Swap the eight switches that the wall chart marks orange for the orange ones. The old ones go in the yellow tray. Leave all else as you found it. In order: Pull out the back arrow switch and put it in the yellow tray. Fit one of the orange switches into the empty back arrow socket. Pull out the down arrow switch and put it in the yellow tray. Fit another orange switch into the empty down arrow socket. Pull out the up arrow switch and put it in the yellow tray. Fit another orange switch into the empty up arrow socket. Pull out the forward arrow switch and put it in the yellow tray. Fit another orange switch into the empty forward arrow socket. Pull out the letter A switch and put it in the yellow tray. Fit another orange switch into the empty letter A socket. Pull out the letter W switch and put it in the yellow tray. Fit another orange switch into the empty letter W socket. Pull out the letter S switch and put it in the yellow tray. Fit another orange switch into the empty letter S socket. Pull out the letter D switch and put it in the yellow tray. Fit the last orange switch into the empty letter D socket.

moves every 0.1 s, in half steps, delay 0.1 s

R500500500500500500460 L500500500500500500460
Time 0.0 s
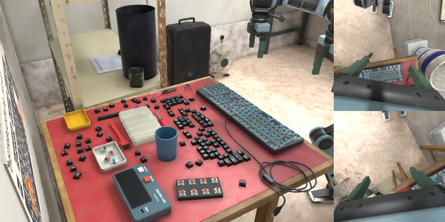C532 R592619553500600501507501400110e625574621 L619606457500600501507501400110e653563389

R507502487498504494460 L507506510500490500460
R518504469493512486460 L520518523498472500460
R526506452488518479460 L531528534498458500460
R532506443486520473460 L537532541498450502460
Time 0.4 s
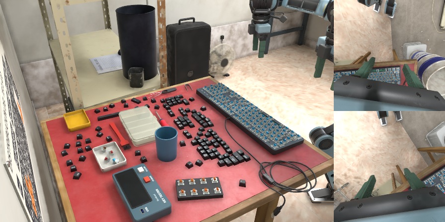C532 R595619549507600497500497400072e624575620 L622608460500600500521500402070e652563390

R535506435486522471460 L544540549498448502460
R537506429486522471460 L550546556500446502461e469486538
R540510423488522471500e481516461 L551546558500446502500e467478545
R544510416490522471500e481518457 L548542556498444502500e460482555
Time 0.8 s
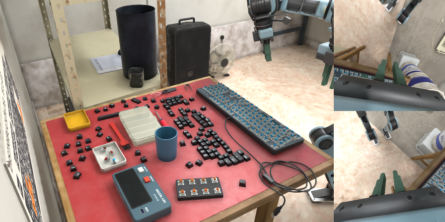C532 R603621534526595484482488402014e620578613 L632617472499600498557499418012e647561396

R546510416490522469500e481524455 L548542554498444502500e458484557
R544508418489520467500e483528457 L548542554500446502500
R540504423491520465500e485528457 L542536549500462502500
R541500427493520464500 L533530536500482500500
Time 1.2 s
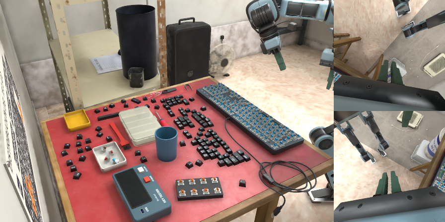C532 R612623516545585472464489407010e616583604 L642626484498600496584500446009e638556409

R539500427493518466500 L520518521502496500500
R537502429494516470500 L507508510
R531506439496510478500
R523514456
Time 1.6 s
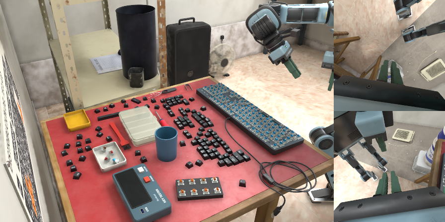C532 R621623500559571462450495413010e613590594 L646630488498600497586500449009e634556416

R514514475500502498500
hold
hold
hold
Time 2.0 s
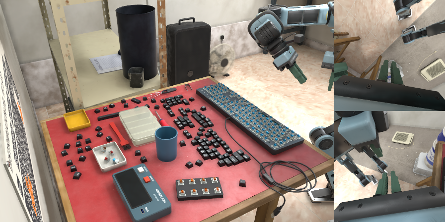C532 R623625496561569461449497414010e613593590 L646630488498600497586500449009e634557416

hold
B501501499
B505503494
B512508486
L498500498 B521514476
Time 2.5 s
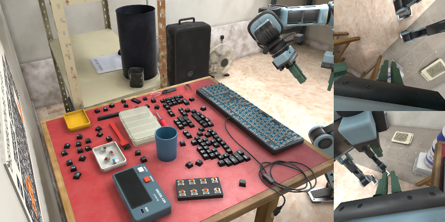C532 R623625496560570461449496414010e613593590 L645630488498600497586500449009e632557416

B530519466
B537524458
B542527452
B547529447
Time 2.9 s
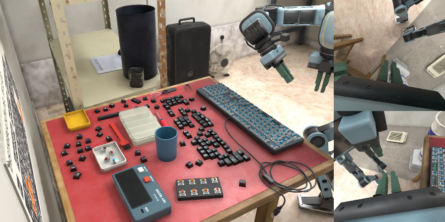C532 R609625497556570455441496420010e609593592 L631630487498600497580500441009e611557417

B551531442
R498502501 B553532440
B553533440
B552532441
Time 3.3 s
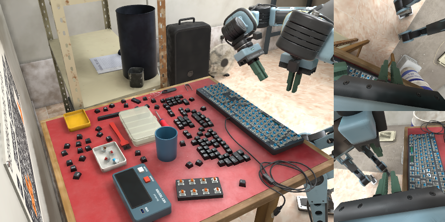C532 R586625503548570446428496431010e602593596 L606630489497600498569500428009e575557423

B549530444
B545528448
B540525454
B534522461
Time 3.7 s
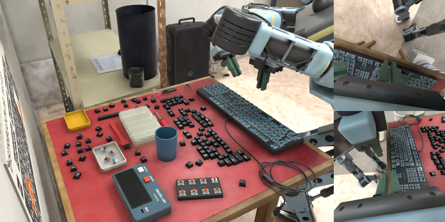C532 R564625512538569439417496445010e596593601 L581630495497600498556500417009e539557436

B526517469
B518512478
B510507489
hold
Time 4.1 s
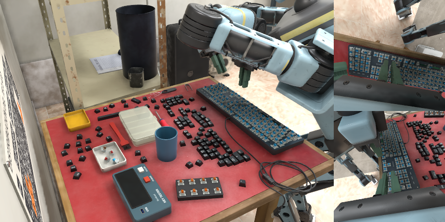C532 R553625519532569435412497453010e593593605 L568630501497600498547500412009e521557446

hold
hold
hold
hold
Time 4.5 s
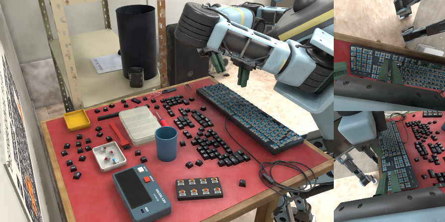C532 R552625519531570435412496453010e593593605 L568630501497600498547500412009e519557446

hold
hold
R501516502 L498510501
R501532502 L497522502
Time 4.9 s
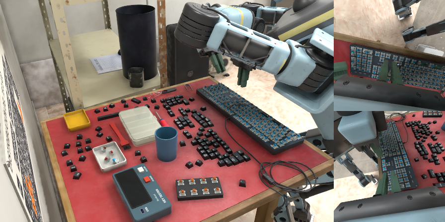C532 R552625519531570435412496453010e593593605 L568630501497600498547500412009e519557446

R504548502499500498500 L498532504
R504556502497500500500 L496536505503502500500
R504550502 L498532504
R501534502 L498522501
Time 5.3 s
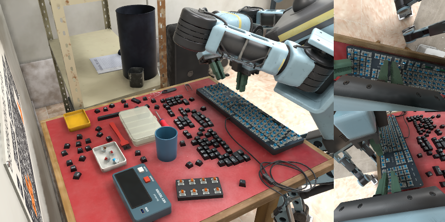C532 R553635520532569435412496453010e594599605 L567636502496600499546501411009e518561448

R500516500 L500512500
hold
hold
hold
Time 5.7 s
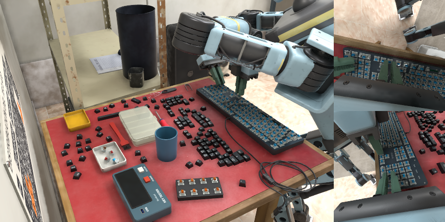C532 R553639520532569434412496453010e595601605 L567639502496600500546501411009e518563449

hold
R502506499
R502516499503500500500
R502520499
R501520502
R501520502
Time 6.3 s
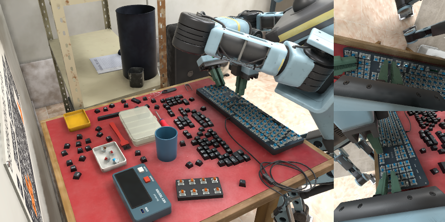C532 R553641519531569435412496453011e595602605 L567639502496600500546501411009e518563449

R501520502503502500497
R501520502503502500509
hold
hold
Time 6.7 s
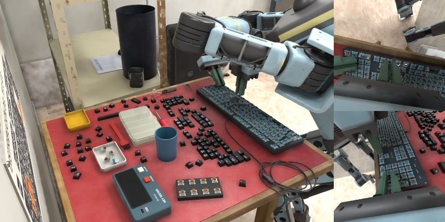C532 R553641519530569434411495454010e595602605 L567639502496600500546501411009e518563449

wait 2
L497504500
L497508500
L497510500497500500500
L498510501
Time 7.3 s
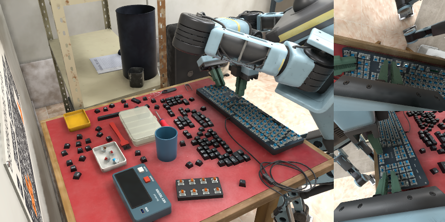C532 R553641519530568434411495454010e595602605 L567640502496600500546501411009e517563449

L498508501500500500500
L498506501
hold
L500502500500500500491
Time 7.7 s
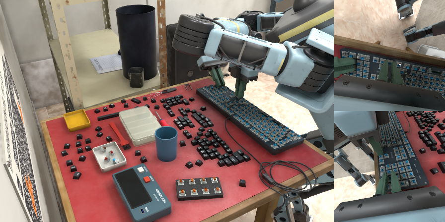C532 R553641519530568434411495454010e595602605 L567642502496600499546501411009e517564450

hold
hold
hold
hold
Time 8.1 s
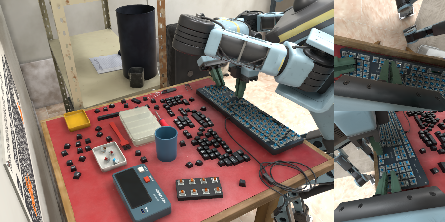C532 R553641519530568434411495454010e595602605 L567642502496600499546501411006e517564450

hold
L500500500
L500496500
L500494500
L500488500
L500482500
L498484501
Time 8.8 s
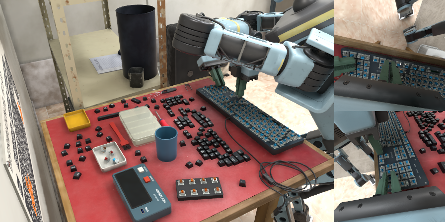C532 R553641519531568434411495454011e595602605 L567640502496600499546501411006e517564449

L498492501
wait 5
L498502501
hold
hold
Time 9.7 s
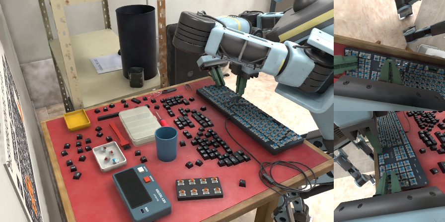C532 R553641519530568434411495454011e595602605 L567638502496600499546501411006e518562449

hold
L498486501
L493472500
L478466496500502503500e506476474
L457470492499504506500e505478459
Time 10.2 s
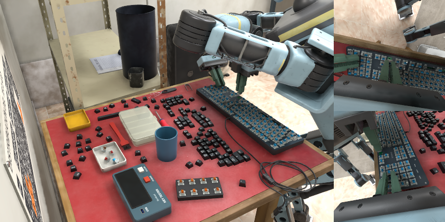C532 R553641519530568434411495454011e595602605 L566635502496600499546501411006e518561447

L429480487499506508500
L405492482498506511500
L396498479498506511500
L394498480497508512500
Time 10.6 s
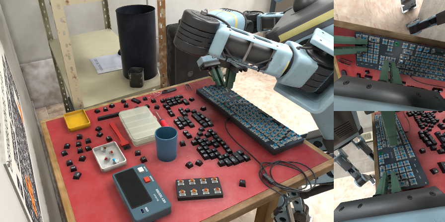C532 R553641519530568434411495454011e595602605 L552631499490600499542503409006e518559435

L394500480498508514500e506510446
L394500480498508514500e506510451
L394500480498508514500e507508455
L393502479498508514500
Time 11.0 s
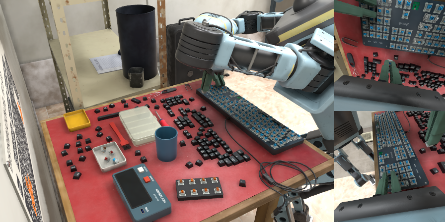C532 R553641519530568434411495454011e595602605 L529630494481598498537505407006e519562422

L393500479498508514500
L394500480496508515500
L393500482496508515500
L393502482497510512500e504504485
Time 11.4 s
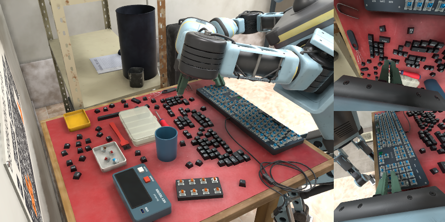C532 R553641519530568434411495454011e595602605 L506630489471596497530506405006e520565415

L394502480497508512500
L394500480496508515500
L394502480495508514500
L393500482497508512500
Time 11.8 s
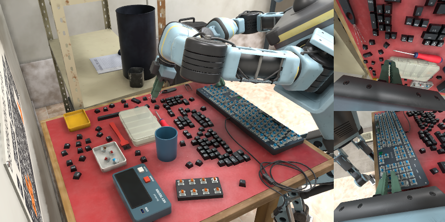C532 R553641519530568434411495454011e595602605 L485630485463593496525506403006e521567412

L393500482497508512500e496506508
L395500482498508514500e495504511
L394500483496508515500e493506517
L394504483495506514500
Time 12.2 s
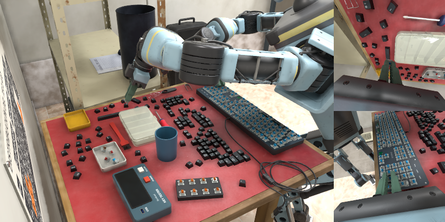C532 R553641519530568434411495454011e595602605 L459630479453588496518504402006e520569414

L394506483495506514500
L395506482497508512500
L397508484497508512500
L403510486497506512500
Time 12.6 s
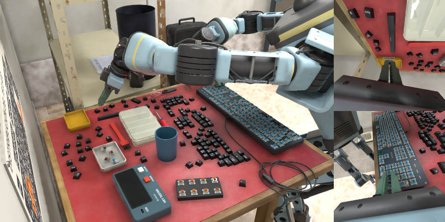C532 R553641519530568434411495454011e595602605 L439631475446584494513502401006e517573420

L427508491497504510500e491516541
L450504496499504508500
L476502500
L491504501
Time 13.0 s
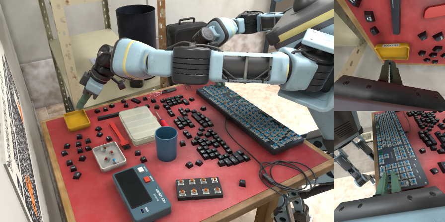C532 R553641519530568434411495454011e595602605 L420633471439579495509500400006e515577428

hold
hold
hold
L484504502
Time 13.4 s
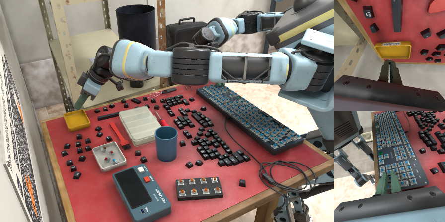C532 R553641519530568434411495454011e595602605 L419633471438579495508500400006e515577429

L467510499
L462526498
L466538497
L480542500
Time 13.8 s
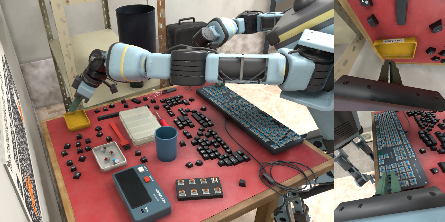C532 R553641519530568434411495454011e595602605 L413637470439579495508500400006e514581435

L493536500500500500510
L497522500500500500504
hold
hold
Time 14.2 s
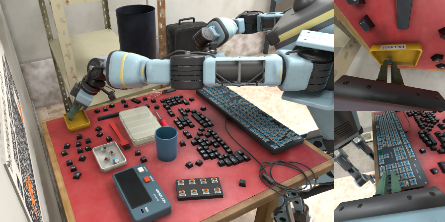C532 R553641519530568434411495454011e595602605 L412643470439579495508500400010e514586439

hold
L500502500
hold
hold
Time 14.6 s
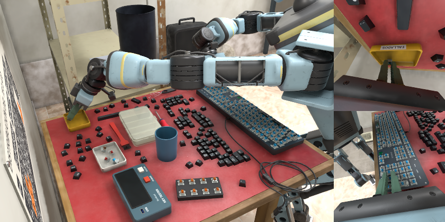C532 R553641519530568434411495454011e595602605 L412643470439579495508500400010e514586439

L498488501
L500474500499502498500
L511462492495506496500
L525456480490512493500e506460454
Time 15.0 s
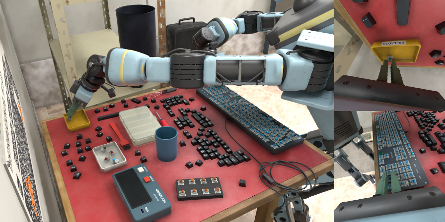C532 R553641519530568434411495454011e595602605 L412639470439579495507499400010e514585439

L546452464486520488500e511448427
L564454451485524486500e518450405
L573458444484526485500e527460401
L578462444484526485500e532472405
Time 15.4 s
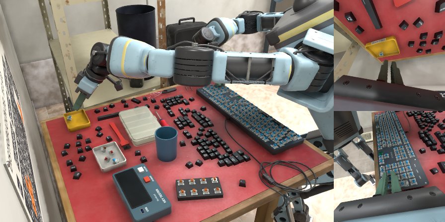C532 R553641519530568434411495454011e595602605 L424628462445583496492489401010e516575423

L579466442485528483500e536480410
L578472441485530483500e539484417
L579476442485530483500e541498421
L579480442487530482500e541520423
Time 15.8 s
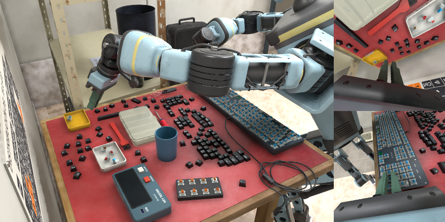C532 R553641519530568434411495454011e595602605 L441620449453588497469480407010e524570403

L578478441488530484500e541522431
L580482440487530485500e542528435
L581482441487530485500e544528441
L580482440488530484500e544526445
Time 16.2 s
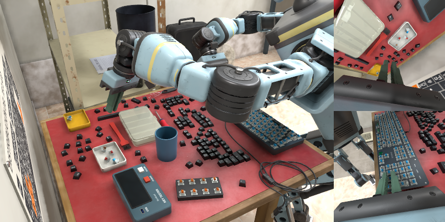C532 R553641519530569434411495454011e595602605 L459615436463593498447477419010e533575387

L578486441490532483500e546526451
R501522502 L578486441491532484500e549524452
L580486440493532483500
L580488440493532483500
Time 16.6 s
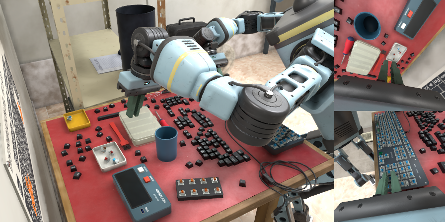C532 R553641519530568434411495454011e595602605 L476612423473596499427479436010e544580376

R501520502 L580494440493532483500
L580500440493532483500
L578514441494534485500
Re499504498 L576530442497534485500e571520465
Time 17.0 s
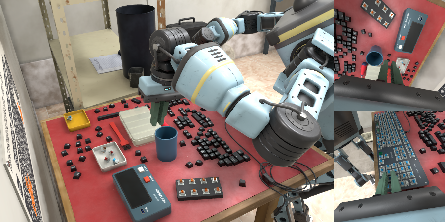C532 R553641519531568434411495454011e595602605 L492610411483598499413484454010e556586367

L572546445497532485500e576516469
L565558450498532484500e573510471
L560564456499532486500e571508478
L555562460498530487500
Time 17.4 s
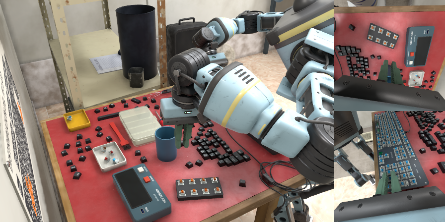C532 R553641519530568434411495454011e595602605 L510621398494600500402495480010e573590360

L542548469499518491500
L529532479
L513516488
hold
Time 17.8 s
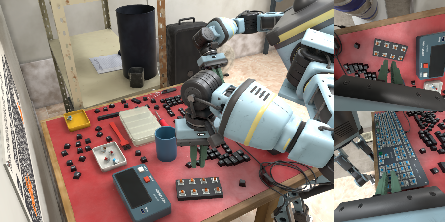C532 R553641519530568434411495454011e595602605 L518630392499600500400499491010e585592357

hold
hold
L498500501500502500500
hold
hold
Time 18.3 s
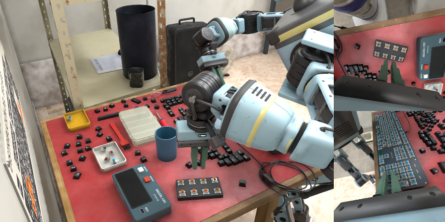C532 R553641519531568434411495454011e595602605 L519631392499600500400499492010e585592357

L496504501500470500500
L493506500502442499500e493502500
L491508501502432499500
L491508501500430500500
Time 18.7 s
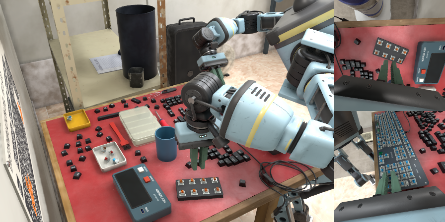C532 R553641519530568434411495454011e595602605 L518631392500600500404500471010e585592357

L491508501499430498500e493498500
L491508501500432500500e491504501
L490508500500432500500e496502501
L493508500500430500500e496498501
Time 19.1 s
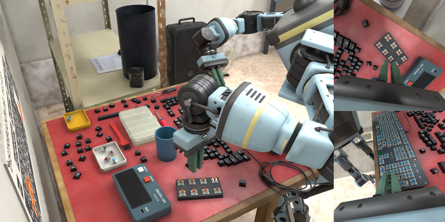C532 R553641519531568434411495454011e595602605 L516633392500600500432500427010e584592358

L493508500502430499500e496498501
L491508501502432499500e496498501
L491508501500432500500e491500501
L491506501500436500500
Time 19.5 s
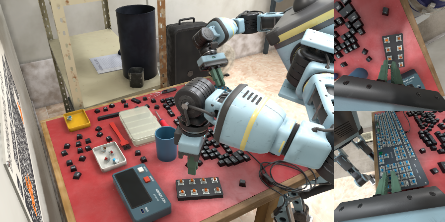C532 R553641519530568434411495454011e595602605 L515634392500600500477500403010e583591358

L496504501500460500500
hold
hold
hold
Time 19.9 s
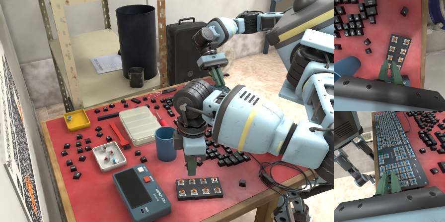C532 R553641519530568434411495454011e595602605 L514635392500600500508500400010e582591358

hold
L500514500500498500500
L502526499
L502534499500498497500
L500534500
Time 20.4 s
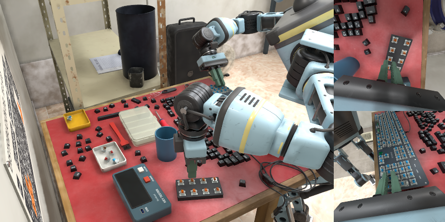C532 R553641519531568434411495454011e595602605 L514638392500600500509500400010e583591358

L500526500500498500500
L500514500
L500508500
hold
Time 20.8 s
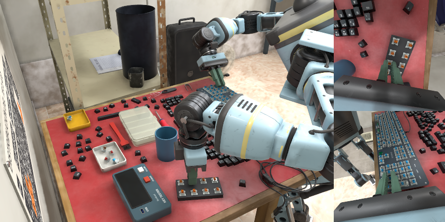C532 R553641519530568434411495454011e595602605 L515643392500600500510500401010e583591358

L500508500
L500508500500500500490
hold
hold
